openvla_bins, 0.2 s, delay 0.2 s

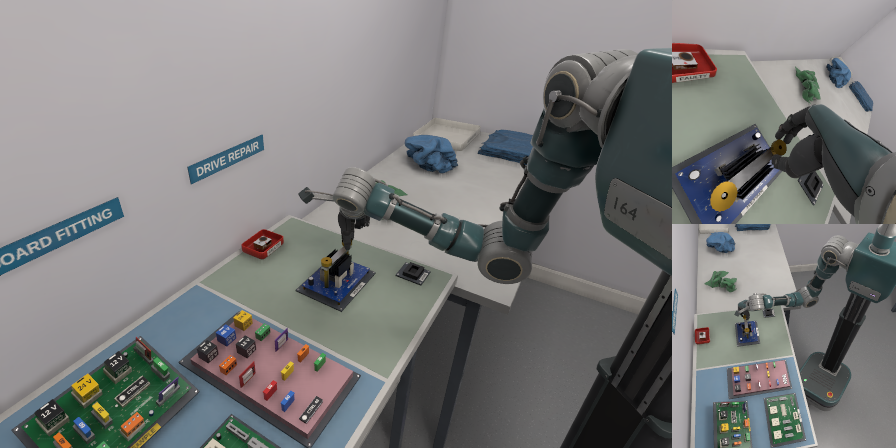R 29 39 1027, 0 84 54, 7 -54 84, 24, tips 15 26 125, 25 65 126, 7 66 125, -10 43 56, -22 42 51. Base. Camera 681, 1 -85 -53

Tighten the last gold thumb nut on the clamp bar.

129 128 128 128 54 81 89 128 128 128 128 128 128 128 128 128 128 127 132 129 127 132 128 128 128
